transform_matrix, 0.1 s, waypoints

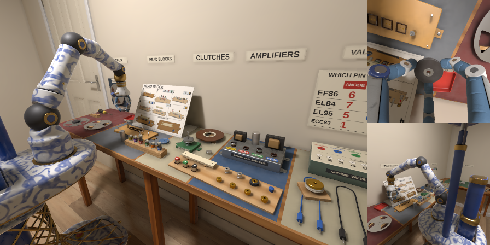R 539 143 904, -1 -1 -100, 24 97 -1, 46, tips 0 -31 146, 27 15 146, -27 15 146. Base. Camera -153 -837 1220, 75 55 -35, 58 -82 -4
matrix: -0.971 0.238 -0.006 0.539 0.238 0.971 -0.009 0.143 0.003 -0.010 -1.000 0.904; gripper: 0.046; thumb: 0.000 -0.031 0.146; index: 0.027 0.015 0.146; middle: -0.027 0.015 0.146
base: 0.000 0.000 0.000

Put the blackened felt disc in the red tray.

matrix: -0.962 0.272 0.004 0.570 0.272 0.962 -0.004 0.183 -0.005 -0.003 -1.000 0.904; gripper: 0.031; thumb: 0.000 -0.019 0.141; index: 0.012 0.006 0.140; middle: -0.010 0.006 0.140
